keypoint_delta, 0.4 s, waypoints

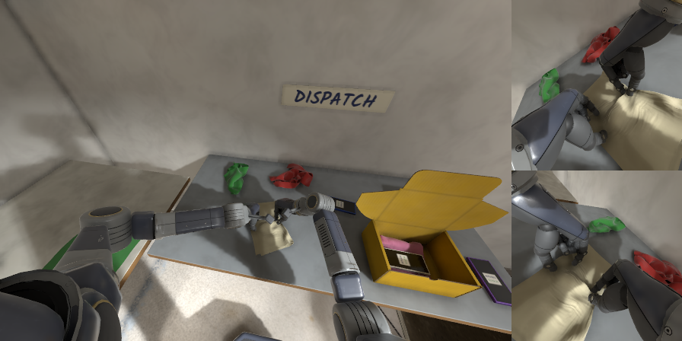R 91 669 432, -23 97 -12, -47 0 88, 0, tips 16 37 125, 17 51 125, 6 45 63, -10 43 56, -22 42 51. L 1 667 415, 13 99 -3, -22 0 -98, 19, tips 15 -23 124, 15 -70 125, 6 -44 74, -10 -40 67, -21 -39 59. Base. Head 10 42. Camera 685, 0 67 74, 100 0 0

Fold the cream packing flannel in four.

R500503500500501498500501498t500516494i502486494m500500500r499500501l500500500 L500506500501500505498500495t500496500i499504500m500500500r500500500l500500499
